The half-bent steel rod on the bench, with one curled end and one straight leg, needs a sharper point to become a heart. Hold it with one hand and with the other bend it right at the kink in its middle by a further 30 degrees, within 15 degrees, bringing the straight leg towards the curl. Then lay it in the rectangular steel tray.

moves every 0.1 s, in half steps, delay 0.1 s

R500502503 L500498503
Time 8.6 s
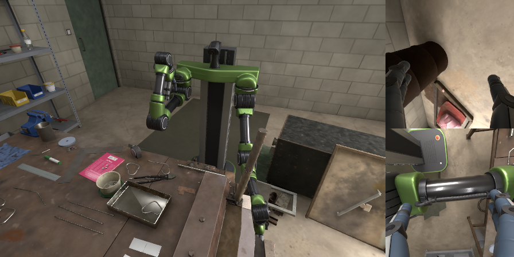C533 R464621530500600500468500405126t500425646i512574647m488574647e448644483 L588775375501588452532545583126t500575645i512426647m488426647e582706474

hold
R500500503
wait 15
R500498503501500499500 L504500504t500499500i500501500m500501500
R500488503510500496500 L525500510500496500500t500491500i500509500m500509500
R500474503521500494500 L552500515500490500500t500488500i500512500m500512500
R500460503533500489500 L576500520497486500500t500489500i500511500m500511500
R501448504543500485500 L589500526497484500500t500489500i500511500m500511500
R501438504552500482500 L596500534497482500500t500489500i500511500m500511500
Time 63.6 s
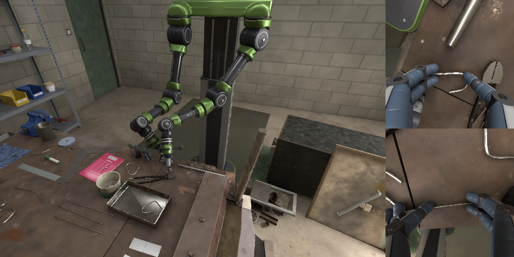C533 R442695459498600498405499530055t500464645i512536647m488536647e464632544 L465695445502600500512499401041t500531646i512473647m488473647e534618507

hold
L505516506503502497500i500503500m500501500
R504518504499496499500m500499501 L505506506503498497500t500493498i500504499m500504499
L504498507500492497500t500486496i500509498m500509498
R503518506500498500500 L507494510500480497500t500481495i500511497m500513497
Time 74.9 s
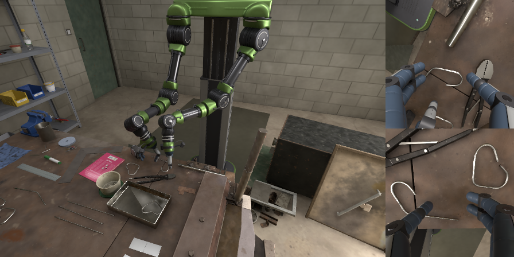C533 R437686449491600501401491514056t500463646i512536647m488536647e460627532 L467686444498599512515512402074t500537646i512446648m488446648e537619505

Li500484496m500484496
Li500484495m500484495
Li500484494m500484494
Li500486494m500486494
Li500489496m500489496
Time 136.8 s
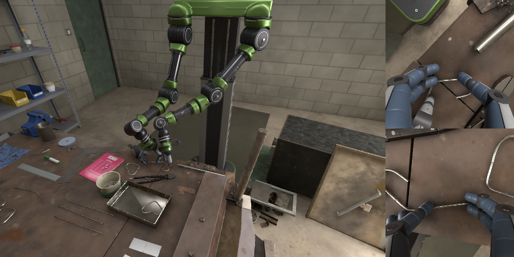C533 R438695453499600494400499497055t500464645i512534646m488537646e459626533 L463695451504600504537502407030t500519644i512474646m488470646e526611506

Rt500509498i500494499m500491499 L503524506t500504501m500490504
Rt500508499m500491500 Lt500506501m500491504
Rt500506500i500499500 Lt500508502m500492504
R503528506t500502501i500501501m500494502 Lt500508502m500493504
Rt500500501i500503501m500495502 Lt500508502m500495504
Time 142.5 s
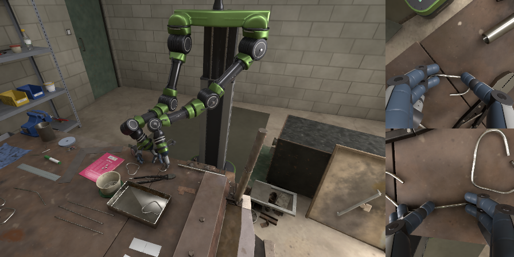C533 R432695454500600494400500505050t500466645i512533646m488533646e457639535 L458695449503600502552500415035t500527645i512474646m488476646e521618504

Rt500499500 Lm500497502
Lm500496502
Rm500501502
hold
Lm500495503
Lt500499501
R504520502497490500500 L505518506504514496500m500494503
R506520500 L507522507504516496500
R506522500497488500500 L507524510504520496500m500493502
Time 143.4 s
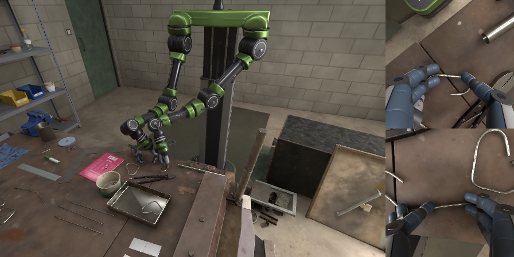C533 R432695454499600495400499505050t500466645i512533646m488533646e457639534 L458695449503600501552499415035t500527646i512474646m488476646e521618504

R506522497m500502502 L505526512504522496500t500499500m500493503
R506522497496486498500t500498501 L505526514504524496500m500492503
R504524496496484498500 L505528514504526496500m500491503
L505528514
Rm500502503 Lt500497499m500489503
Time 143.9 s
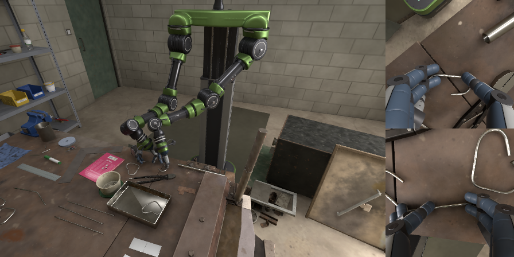C533 R432695454499600495400500505050t500466645i512533646m488533646e457639534 L458695449503600501552499414036t500529646i512474646m488478646e521618504

Lt500496500m500488504
Lm500487504
Rm500503503 Lt500495500m500485504
Lt500494499
L507528513503528494500m500484503
R507526496496482498500 L507530513t500493499m500483503
L505530514503530494500m500482504
R509528495497480497500m500504503 L505530517503532494500t500493499m500482504
R509528495497478497500 L503530519503536494500t500493499m500481504
R509530495496476496500t500497501 L503532519t500492499
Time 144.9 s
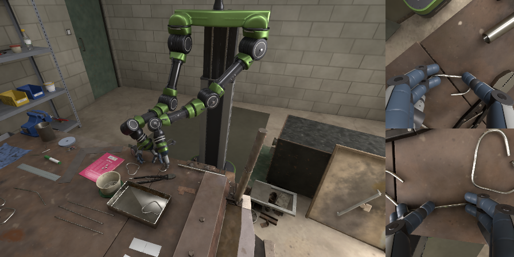C533 R432695454499600495400499505050t500466646i512533646m488534646e457639534 L458695449503600500552498414036t500529646i512474646m488478645e521619504

R509530495 L502532520505538493500m500480504
Rt500496500 Lt500491498m500479504
Lm500478504
Rt500495500 Lt500490498m500477504
R509530495496474496500 Lm500476505
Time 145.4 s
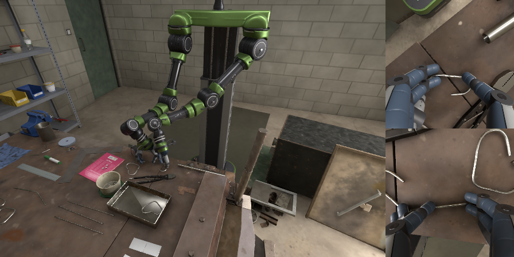C533 R432695454499600495400499505050t500467645i512533646m488534646e457639534 L458695450504600500552498414036t500529646i512474646m488478645e521618504

Lm500475505
Rt500494501 Lt500489497
L503532519503540494500m500474504
R509532495 L503534519t500488497m500473504
R509532495496472496500 L502534520503542494500m500472504
R509534495496470496500t500493501 L502536520t500488497m500471504
R510536496m500502503 L502538520505544493500t500487497
Lm500470504
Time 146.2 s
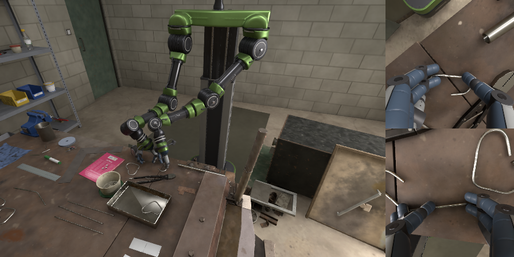C533 R432695454499600495400500505050t500467645i512533646m488534646e457639534 L458695449503600500551498414036t500529646i512474646m488478645e521619504

Lm500469504
Rt500492500 Lt500486496
Rt500491500 L503538521m500468504
hold
Rt500491501 Lt500485496
Rt500491501
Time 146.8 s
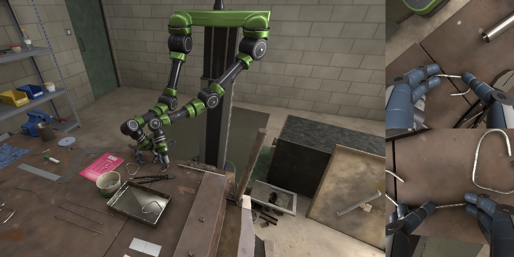C533 R432695454499600495400499505050t500466645i512533646m488534646e457639534 L458695449503600500551499414036t500528646i512474646m488477645e521619504

L503538521503544492500m500467504
Lt500485496
Rt500490502 L501538521503546492500m500467503
L501538521503546494500t500484495
L501538521503546494500
Rt500489501m500501504 L501538521503546494500m500466503
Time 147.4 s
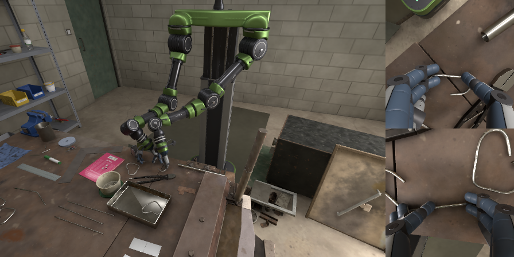C533 R432695454500600495400500505050t500467645i512533646m488534646e457639534 L458695449503600500549499413036t500528646i512474646m488477645e522619505

R510536496496470496500
Rt500488501
hold
Lt500484495
Rt500488501 Li500501501
hold
Rt500487501
L502538523503544494500t500483495
L501538521503546494500
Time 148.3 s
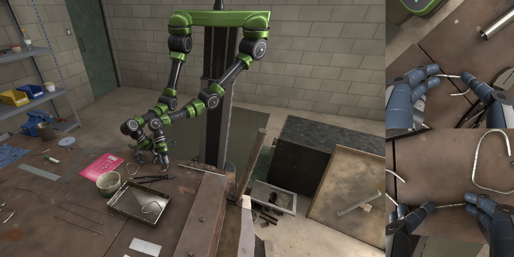C533 R432695454499600495400499505050t500466645i512533646m488534646e457639534 L458695449503600500547499412036t500528645i512474646m488476645e522619505

R510536496t500487501 L501538521503548494500
L501538521503550494500
Rt500486501 L502538520503550494500
L501538518503550494500
R510536496 L501538518503550494500
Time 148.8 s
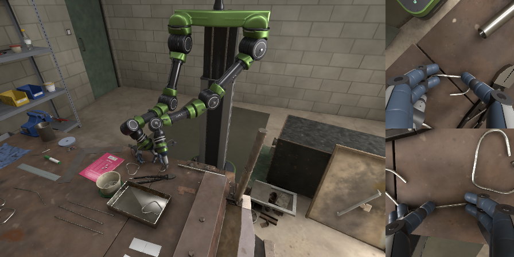C533 R432695454499600495400499504050t500466645i512533646m488533646e457639534 L458695449503600501543499410036t500527645i512473647m488476645e522620505

Rm500502504 L501538518503550494500
R510536496 L501538518503550494500i500503500
Rt500486501 L501538518503550494500
Rm500503504 L501538518503550494500
R510536496 L501538518502550496500m500468503
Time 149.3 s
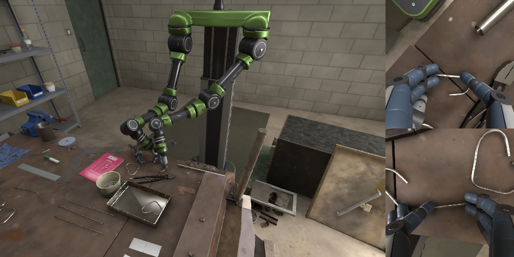C533 R432695454499600495400499504051t500465646i512533646m488533647e457639534 L457695448504600501539499408035t500526645i512473647m488475645e523620505

Li500503500
L502538520t500484496
Rm500504504 Lt500485496m500469504
Lm500470504
L503540521503542494500
Rm500505503 Lt500486496
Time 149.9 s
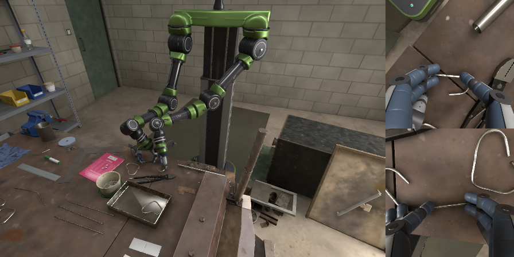C533 R432695454499600495400499504051t500465646i512533646m488533647e457639534 L457695448503600501536499407033t500525645i512476647m488474646e523621505

Li500500501m500471504
Li500499500
Rm500506503 L501540521503546494500t500487496i500498500m500472504
R510536496496470496500 L501540521503548494500
L499540520503552494500i500498500
L499540520503552494500t500488496m500473504
Rm500507503 L499540520503552494500
L499540520503554494500
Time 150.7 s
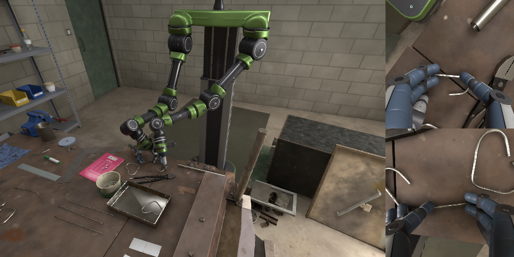C533 R432695454499600494400500504051t500465646i512533646m488533646e457639534 L457695448503600501532500405034t500526645i512474647m488474646e524621505

Rt500487500 L501540518503554494500m500473504
L501540518503554494500t500488497
L501540518502552496500t500489497m500474504
Rm500508504 L501540518502552496500
L501540518502552496500
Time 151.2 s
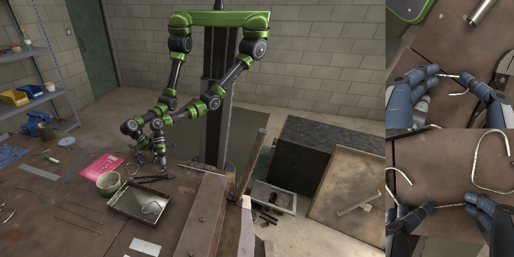C533 R432695454499600494400499504051t500465645i512533646m488533646e457639534 L457695448503600501525500403035t500526645i512474647m488474646e525622505

L501540518503552494500
Lt500490497m500475504
hold
Rm500509504 L502540520
Rt500487501
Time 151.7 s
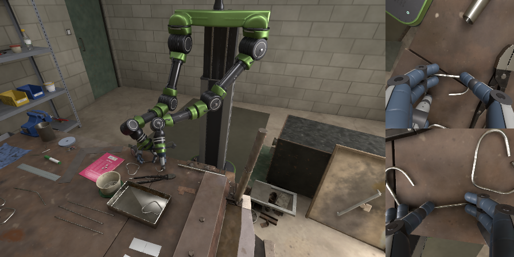C533 R432695454499600494400499504051t500465645i512533646m488533646e457639534 L456695447503600501520500402035t500526645i512474647m488474646e525623506

Lt500491498
Lm500476505
L502540520502544496500
Rm500510504 L502540520502546496500
L502540517502548496500
L502540517502550493500m500475504
Rt500486502 L501540516502552493500t500491498
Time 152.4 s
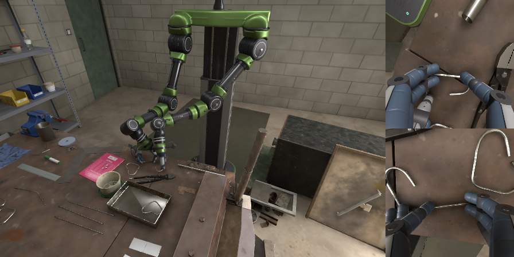C533 R432695454499600494400499504051t500465645i512533646m488533646e457639534 L456695448503600501517500401035t500526646i512474647m488475646e526623506

L501540516502552493500
Rm500511505 L501540516502552496500
Rt500486501m500511504 L501540516502552496500
L501540516502552496500m500474504
L501540516502552496500
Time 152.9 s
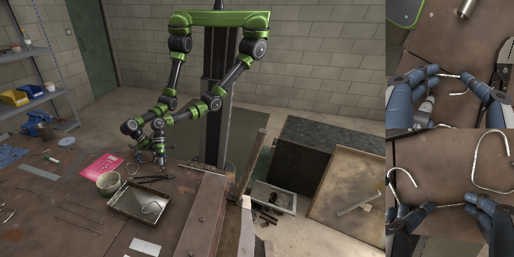C533 R432695454499600494400500504051t500465646i512533646m488533647e457639534 L455695447503600501510500401035t500526646i512474647m488475646e526624506

L501540516502550496500
Rm500512504 L501540516502548496500t500492498
Rm500512503
hold
Lt500493498
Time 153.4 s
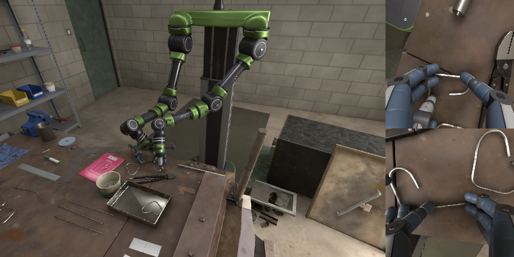C533 R432695454499600494400500504051t500465646i512533646m488533647e457639534 L455695447503600501505501400035t500526646i512474647m488474647e527624506

Rt500486500m500512503
L503540519500540494500
Rm500513503
R507534496496474496500 L504538516500534494500
R506530497497480497500 L504534510500528497500
R506526497497484497500 L503528506500520497500
R504522499497488497500 L504524502499516499500m500475503
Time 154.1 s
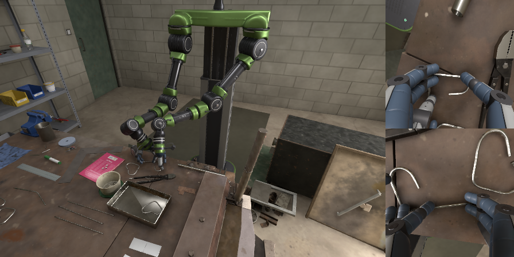C533 R432695454499600494400499504051t500465645i512533646m488533646e457639534 L455695447503600501505501400036t500526645i512474647m488474647e527624506

R503518500499492499500 L504520499499512499500
R500516500499496499500 L503516497499508499500t500495498
R499514501499498499500t500495501 L503514497499504499500t500497499m500479503
R499512501497502497500t500498501 L503510497497498500500t500499499m500482502
R497508503497506497500t500502500 L503508497496494498500t500501500m500484502
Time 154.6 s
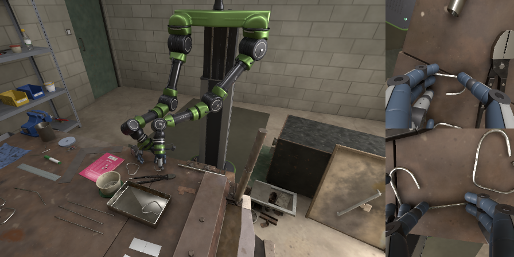C533 R433695454498600495400499505062t500455646i512533646m488535647e458640535 L455695445502600502506502400033t500521644i512474647m488467648e527624505

R497506503497508497500t500504500m500511502 L504506499497488497500t500503501m500487502
R496502504499508499500t500499499i500497500m500501500 L503500500497488497500t500504502m500492502
R498496504499506499500t500511498i500490499m500488497 L503494503499490499500t500505502m500497501
R500486503499504499500t500520496i500484497m500480495 L504484504m500501500
R503472500t500523496i500485497m500480495 L506472503m500505500
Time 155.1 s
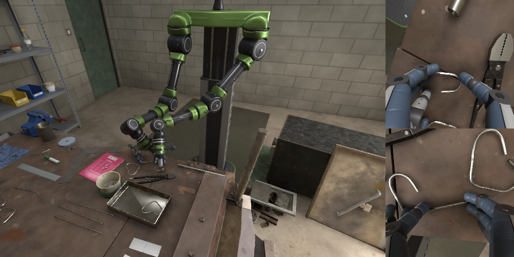C533 R432694454499600495400499510051t500461645i512528646m488531647e458640536 L455694444503600502512501401042t500525645i512474647m488458650e526624505

R503462494t500500501i500509502m500506501 L511462503t500501500m500512498
R505458490m500513502 L518458502m500513497
R503466489i500514502 L518466502m500511497
R502478493
hold
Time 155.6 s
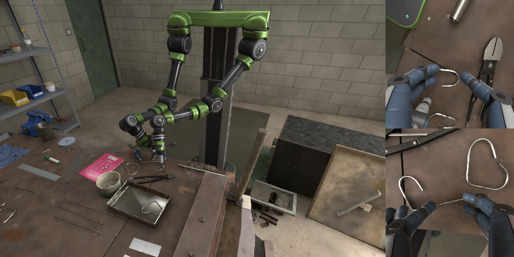C533 R432688453499600494401500510049t500466646i512533647m488532646e457639534 L457687444503600501513501401037t500527646i512474647m488472647e528626506

L506498503
R501500501
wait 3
L501502501
R503502503
L500502500
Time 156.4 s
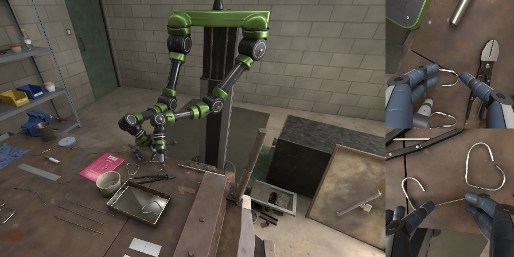C533 R432687452499600494401500510051t500466646i512534646m488533646e457639534 L457687444503600501513501401036t500527646i512474647m488474647e529626506

hold
hold
hold
R500496497496498504500 L514486501499498501500
R496490493490494507500 L523472498497494506500
R492486488484488512500 L537454496495490513500
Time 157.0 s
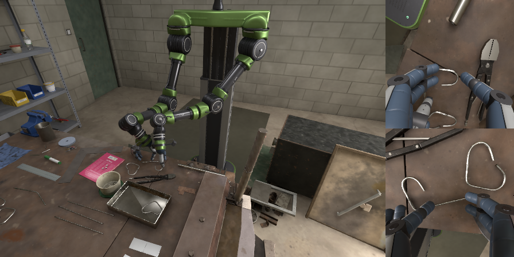C533 R432687452498600493400499510051t500466646i512534646m488533646e457639534 L457686444503600501513501401036t500527646i512474647m488474647e530627506

R489482485479482516500 L545440496492488518500
R487480480475474520500 L558430498489484524500
R485476475469466526500 L568420500487482528500
R484474468466456534500 L579412503487480531500
R484472465463444539500 L590406507486480532500
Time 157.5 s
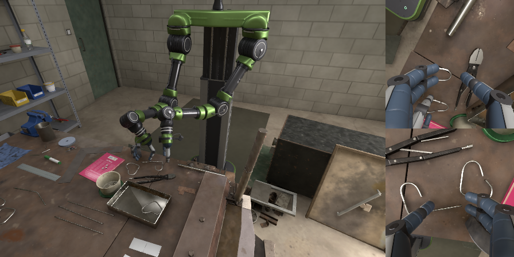C533 R429683448489597477401488496051t500466646i512534646m488533646e459641537 L466674443489599495523497403036t500527646i512474647m488474647e542636511

R490470460461432546500 L600400511484478533500
R496466457461420552500 L611396515483478535500
R507464458462408559500 L618392519483478535500
R519464458466396567500 L625390524482480533500
R533468465474384570500 L629392525483480532500
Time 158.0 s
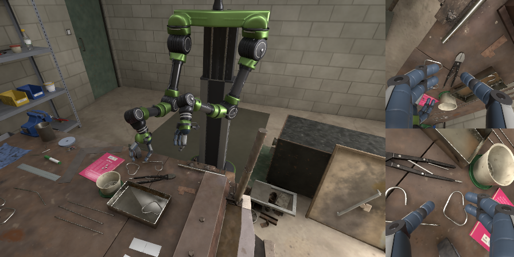C533 R427677439479582446422453459051t500466646i512534646m488533646e463643540 L485654445469593482537494407036t500527646i512474647m488474647e559645519

R547472471481374571500 L632394528482482530500
R559480481491366573500 L628400529483482529500
R567490493503360574500 L623406531483484526500
R571500506514358574500 L612416530483486523500
R570508517525358572500 L598428527486490521500
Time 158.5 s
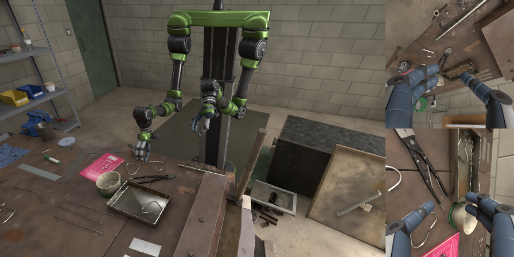C533 R436672434499569428502428431051t500466646i512534646m488533646e467644541 L508635449454583467549493413036t500527646i512474647m488474647e573649528

R564516528535364568500 L570450520
R555518536543370564500 L541472512495496507500
R544516539550380560500
R534510540553388557500
R525504536553400552500
